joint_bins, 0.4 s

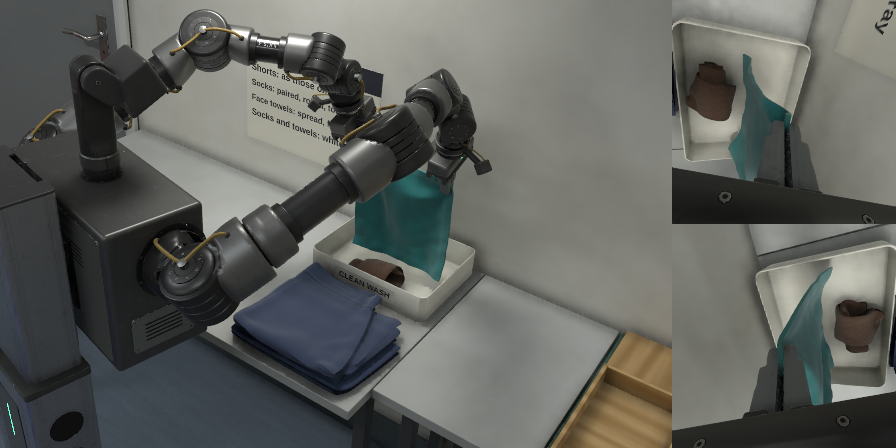R joints 120 14 -127 59 -55 36 41, 729 -196 1029, 30 21 -93, -92 -19 -34, 3. L joints 123 -7 -122 60 -62 28 82, 681 13 1039, 36 -6 -93, 92 19 34, 3. Torso joints 625. Base. Camera -449 -1092 1847, 58 61 -54, 74 -67 5

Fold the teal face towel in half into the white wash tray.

128 130 130 133 128 124 130 0 128 130 129 133 129 125 131 0 128 128 128 128
